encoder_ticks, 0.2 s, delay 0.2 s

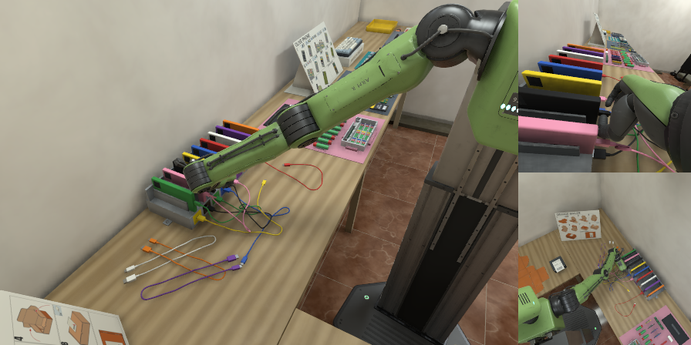R joints 26 43 29 -96 159, 264 -661 88, -12 -40 -91, -99 9 10, 10, tips 18 29 106, 17 66 108, 6 43 73, -10 40 66. Torso joints 839. Base. Camera 804 -41 789, -60 -49 -63, -62 79 -2
2349,2535,2377,957,3852,10,18,29,106,17,66,108,6,43,73,-10,40,66,839,0,0,2048

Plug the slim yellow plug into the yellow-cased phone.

2200,2547,2660,760,3879,10,17,29,107,18,65,107,6,43,73,-10,40,67,839,0,0,2048
